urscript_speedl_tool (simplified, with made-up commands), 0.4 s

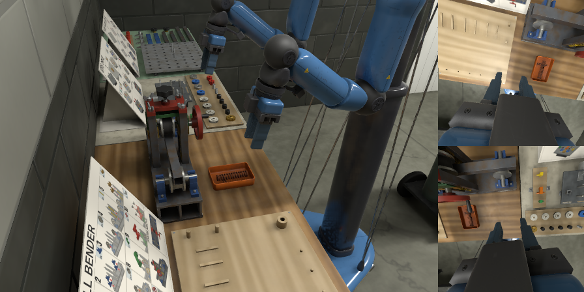R -35 462 1171, -22 97 -8, -33 0 94, 40. L 93 476 740, -20 98 -5, -24 0 97, 40. Base. Camera 758, 1 56 83, 100 -1 0

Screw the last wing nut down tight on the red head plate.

right: speedl(in_tool([-0.055, 0.145, 0.013, -0.05, -0.05, 0.21]), a=5)
right: rq_move(148)
left: speedl(in_tool([0.000, 0.000, 0.000, 0.00, 0.00, 0.00]), a=5)
left: rq_move(148)
set_base([0.000, 0.000, 0.000])
